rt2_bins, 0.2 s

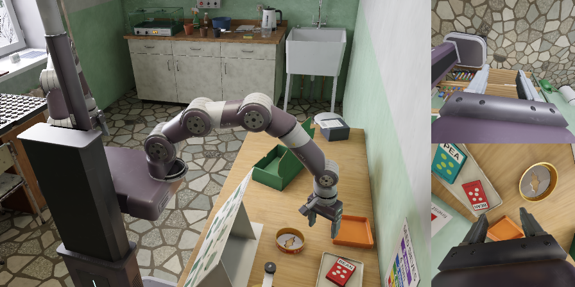R 108 -695 134, 4 -7 -100, 46 89 -4, 69. L 382 328 170, 5 -14 -99, 100 -3 5, 59. Base. Camera -728 -649 947, 80 29 -52, 32 -95 -5

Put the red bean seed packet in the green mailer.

0 106 101 112 122 125 131 67 128 128 128 128 128 128 96 128 128 128
